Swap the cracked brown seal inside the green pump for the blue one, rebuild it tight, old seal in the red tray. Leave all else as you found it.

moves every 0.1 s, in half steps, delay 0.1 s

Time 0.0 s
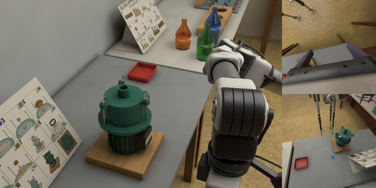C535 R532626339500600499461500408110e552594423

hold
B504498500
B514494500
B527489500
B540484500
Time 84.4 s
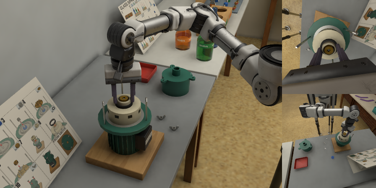C535 R483652463499600499401499487046e550606523

R500500500500500500490
R500500500500500500490
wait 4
R500480500
R501458502
R500428500
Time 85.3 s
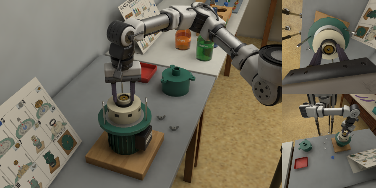C535 R483650463499600499401499487045e550606523

R500406503
R501396512
R503404528
R510440563
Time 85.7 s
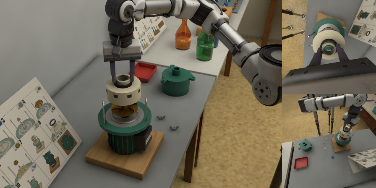C535 R483631464499600499401499487045e551598520

R515478594
R519500611
R520502613
R520502613502500499500
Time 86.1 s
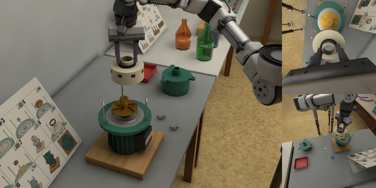C535 R487626484499600499401499487045e560597525

R519502611
R517502612
R520500613e552488513
R519500611e549482508
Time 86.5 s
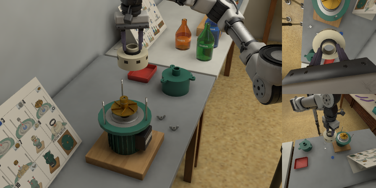C535 R490626508499600499401499487045e571601532

R519500611e537496510
R519506611
R519512611
R518530604
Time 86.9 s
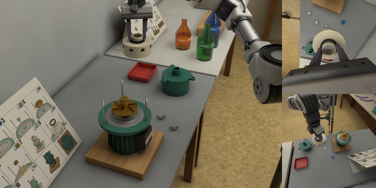C535 R494627532499600499401499487045e579600534

R516550591
R511578567e520526513
R507596545e521522512
R504606522e518536514
